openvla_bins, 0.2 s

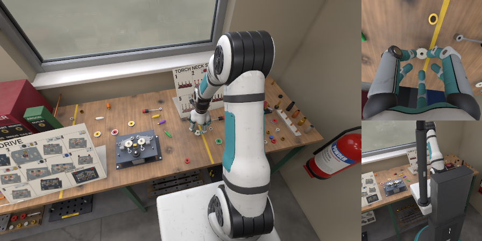R 100 38 959, 0 61 79, 87 39 -29, 46, tips 0 -31 147, 29 -9 147, 18 25 147, -18 25 147, -30 -10 146. Base. Camera 1702, 0 -60 -80

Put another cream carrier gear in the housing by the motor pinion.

128 130 131 128 131 132 74 128 128 128 128 128 128 128 128 128 128 128 128 128 128 128 128 128 128
